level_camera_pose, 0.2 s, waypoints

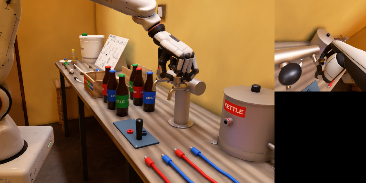R 154 254 890, 0 100 1, 91 0 -42, 13, tips 23 42 154, 26 88 156, 9 64 89, -15 61 79, -31 59 72. Base. Camera 467, 0 31 95, 100 -1 0
R539564473500600501591500458013t500500500i500500500m500500500r500500500l500500500 B500500500

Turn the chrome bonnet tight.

R538564473500600500568500427000t503516494i502484493m500499501r500501500l501500500
